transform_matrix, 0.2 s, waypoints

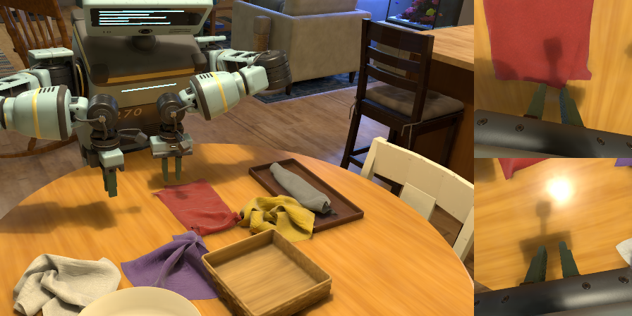R 440 -209 85, 1 1 -100, 100 0 1, 22. L 366 -12 36, 0 0 -100, -21 -98 0, 24. Base. Camera 1450 -469 717, -75 47 -47, 51 86 5
right matrix: -0.004 1.000 0.006 0.440 1.000 0.004 0.006 -0.209 0.006 0.006 -1.000 0.085; gripper: 0.022
left matrix: 0.977 -0.213 0.000 0.366 -0.213 -0.977 -0.004 -0.012 0.001 0.004 -1.000 0.036; gripper: 0.024
base: 0.000 0.000 0.000

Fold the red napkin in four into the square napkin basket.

left matrix: 0.977 -0.213 0.000 0.366 -0.213 -0.977 -0.003 -0.013 0.000 0.003 -1.000 0.027
